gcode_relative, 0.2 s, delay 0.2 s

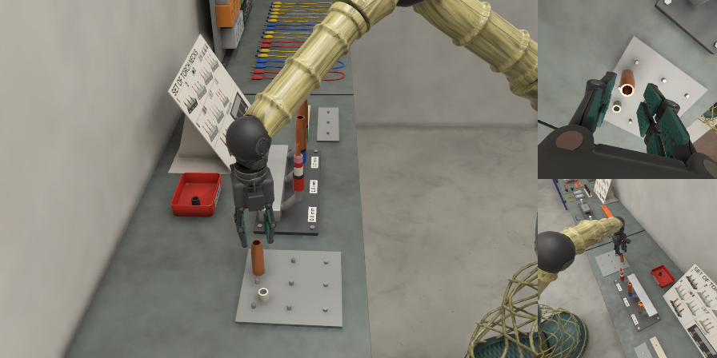R 838 -5 127, 0 1 -100, -99 -12 0, 42. Base. Camera 825 869 879, -2 -82 -58, -100 6 -5

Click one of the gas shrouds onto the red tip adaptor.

G91 G1 X0.2 Y0.0 Z-25.7
